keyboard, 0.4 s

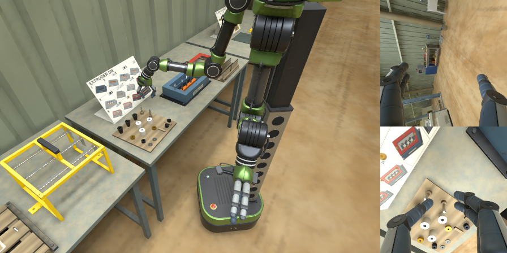R -270 856 1207, 2 100 7, 97 -3 24, 39, tips 0 -29 146, 12 28 147, -12 28 147. L 130 600 283, -27 34 -90, 10 94 33, 126, tips 0 75 145, 12 -74 147, -12 -74 147. Base. Camera 1846, 1 68 73, 100 -1 0

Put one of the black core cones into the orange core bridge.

R> a55 f24 s63 k2 q11
